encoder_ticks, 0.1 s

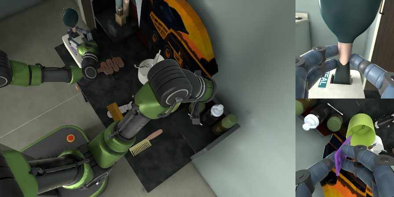R joints -1 14 130 -17 -93 -147, 563 -230 382, 29 13 -95, -80 58 -17, 0, tips 0 -12 147, 12 2 145, -12 0 143. L joints -15 -2 61 77 69 32, 442 368 102, -1 100 1, 100 1 -2, 14, tips 0 15 145, 12 -16 146, -12 -17 146. Torso joints 693. Base. Camera 251 -350 1030, 28 27 -92, 82 -57 8
2041,2203,3525,1860,984,371,0,0,-12,147,12,2,145,-12,0,143,1880,2031,2737,2922,2833,2417,14,0,15,145,12,-16,146,-12,-17,146,693,0,0,2048

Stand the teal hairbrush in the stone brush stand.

2041,2203,3525,1860,984,371,0,0,11,136,12,-15,135,-12,-16,134,1880,2030,2738,2923,2833,2416,0,0,5,141,12,-6,142,-12,-7,143,693,0,0,2048
